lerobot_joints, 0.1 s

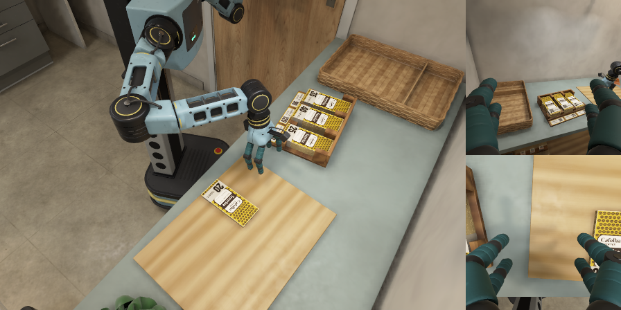R joints 59 85 -59 118 -102 84 -34, 437 -391 925, 20 -8 -98, -40 -91 0, 85, tips 19 -51 131, 19 51 132, -19 51 131, -19 -51 131. L joints 18 31 52 143 -80 91 -88, 355 273 1227, 75 -66 -7, -65 -75 5, 112, tips 19 66 131, 19 -66 131, -19 -66 131, -19 66 131. Torso joints 658. Base. Camera 471 -986 1687, -13 60 -79, 98 22 0
{"right_j1.pos": 58.9, "right_j2.pos": 85.3, "right_j3.pos": -58.6, "right_j4.pos": 117.5, "right_j5.pos": -102.2, "right_j6.pos": 84.3, "right_j7.pos": -34.2, "right_grip.pos": 76, "right_thumb_x.pos": 18.6, "right_thumb_y.pos": -50.7, "right_thumb_z.pos": 131.2, "right_index_x.pos": 18.6, "right_index_y.pos": 50.6, "right_index_z.pos": 131.5, "right_middle_x.pos": -18.6, "right_middle_y.pos": 50.9, "right_middle_z.pos": 131.2, "right_ring_x.pos": -18.6, "right_ring_y.pos": -51.0, "right_ring_z.pos": 131.2, "left_j1.pos": 18.2, "left_j2.pos": 31.3, "left_j3.pos": 52.5, "left_j4.pos": 143.5, "left_j5.pos": -80.3, "left_j6.pos": 91.1, "left_j7.pos": -88.4, "left_grip.pos": 100, "left_thumb_x.pos": 18.6, "left_thumb_y.pos": 66.1, "left_thumb_z.pos": 131.0, "left_index_x.pos": 18.6, "left_index_y.pos": -66.2, "left_index_z.pos": 131.0, "left_middle_x.pos": -18.6, "left_middle_y.pos": -66.1, "left_middle_z.pos": 131.0, "left_ring_x.pos": -18.6, "left_ring_y.pos": 66.2, "left_ring_z.pos": 131.0, "t1.pos": 657.6, "forward.pos": 0.0, "left.pos": 0.0, "turn_left.pos": 0.0}

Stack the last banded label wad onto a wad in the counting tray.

{"right_j1.pos": 56.9, "right_j2.pos": 94.8, "right_j3.pos": -59.3, "right_j4.pos": 113.2, "right_j5.pos": -93.1, "right_j6.pos": 82.5, "right_j7.pos": -44.6, "right_grip.pos": 76, "right_thumb_x.pos": 18.6, "right_thumb_y.pos": -50.1, "right_thumb_z.pos": 131.2, "right_index_x.pos": 18.6, "right_index_y.pos": 50.3, "right_index_z.pos": 131.4, "right_middle_x.pos": -18.6, "right_middle_y.pos": 51.5, "right_middle_z.pos": 131.2, "right_ring_x.pos": -18.6, "right_ring_y.pos": -51.6, "right_ring_z.pos": 131.1, "left_j1.pos": 18.2, "left_j2.pos": 31.4, "left_j3.pos": 52.4, "left_j4.pos": 143.5, "left_j5.pos": -80.4, "left_j6.pos": 91.1, "left_j7.pos": -88.4, "left_grip.pos": 100, "left_thumb_x.pos": 18.6, "left_thumb_y.pos": 66.1, "left_thumb_z.pos": 131.0, "left_index_x.pos": 18.6, "left_index_y.pos": -66.2, "left_index_z.pos": 131.0, "left_middle_x.pos": -18.6, "left_middle_y.pos": -66.2, "left_middle_z.pos": 131.0, "left_ring_x.pos": -18.6, "left_ring_y.pos": 66.2, "left_ring_z.pos": 131.0, "t1.pos": 657.6, "forward.pos": -0.1, "left.pos": 0.0, "turn_left.pos": 0.0}
